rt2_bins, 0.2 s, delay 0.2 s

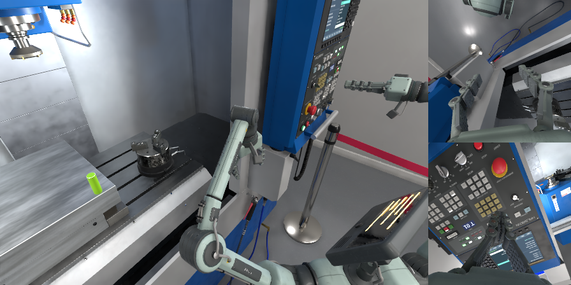R 527 -101 331, 68 73 -10, -50 56 66, 0. L 370 282 111, 22 -15 -96, -39 89 -23, 86. Camera -219 432 642, 82 -5 -57, -7 -100 -2

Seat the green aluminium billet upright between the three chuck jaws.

0 127 127 127 128 128 128 255 133 156 129 102 114 175 68
